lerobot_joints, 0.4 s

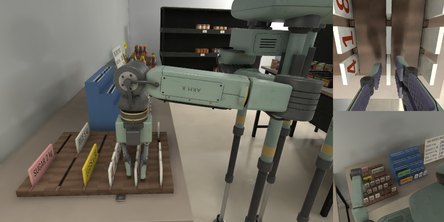R joints -96 96 84 106 83 94 79, 584 328 42, 0 0 -100, -100 0 0, 24. Torso joints 597. Base. Camera 540 790 400, -6 -92 -38, -100 6 3
{"j1.pos": -95.7, "j2.pos": 95.9, "j3.pos": 84.0, "j4.pos": 105.7, "j5.pos": 82.7, "j6.pos": 94.2, "j7.pos": 79.2, "grip.pos": 20, "t1.pos": 597.1, "forward.pos": 0.0, "left.pos": 0.0, "turn_left.pos": 0.0}

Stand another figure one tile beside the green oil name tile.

{"j1.pos": -95.7, "j2.pos": 95.8, "j3.pos": 84.0, "j4.pos": 105.8, "j5.pos": 82.8, "j6.pos": 94.2, "j7.pos": 79.2, "grip.pos": 0, "t1.pos": 597.1, "forward.pos": 0.0, "left.pos": 0.0, "turn_left.pos": 0.0}
